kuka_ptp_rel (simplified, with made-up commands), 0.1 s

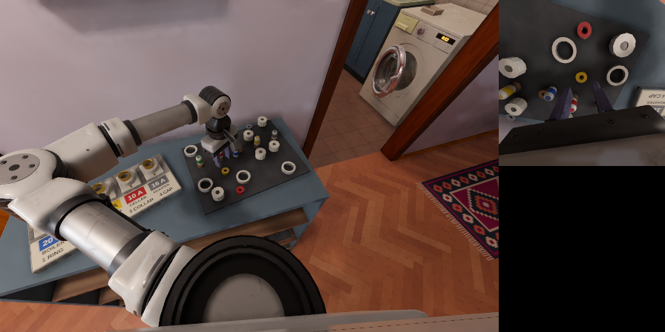R joints -65 97 95 117 86 83 81, 672 57 888, -1 0 -100, -75 66 1, 38. Torso joints 636. Base. Camera 244 -5 1419, 60 -4 -80, -6 -100 0

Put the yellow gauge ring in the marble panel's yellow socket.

PTP_REL {A1 0.09, A2 -0.35, A3 0.58, A4 -0.05, A5 0.55, A6 -0.36, A7 -0.05}
